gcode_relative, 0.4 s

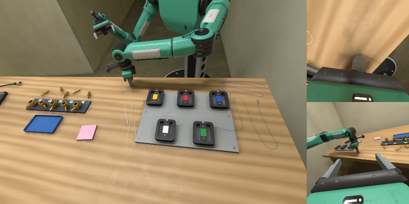R 573 -229 185, 39 91 -16, 90 -41 -14, 110. L 677 99 12, 0 0 -100, -56 -83 0, 0. Camera 1005 723 586, -40 -55 -74, -71 70 -13

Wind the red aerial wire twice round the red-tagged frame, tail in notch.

T1 G91 G1 X0.0 Y-0.1 Z0.0
T2 G91 G1 X0.0 Y-0.1 Z0.0 A0.0 B0.0 C0.0 S1.5
